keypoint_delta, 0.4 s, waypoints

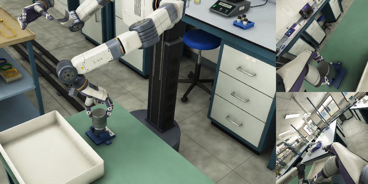R -422 539 1313, 53 15 -83, -83 -7 -55, 96, tips 15 -12 123, 21 106 124, 4 106 125, -13 107 122, -28 104 102. L -137 794 993, 0 100 0, -98 0 -18, 50, tips 14 -15 124, 24 -79 125, 6 -79 125, -10 -42 56, -22 -42 51. Camera 1710, 1 57 82, 100 -2 0

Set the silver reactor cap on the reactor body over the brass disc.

R500500501 L500501500515500505486500496t504462489i498519497m500518495r500499500l501501501
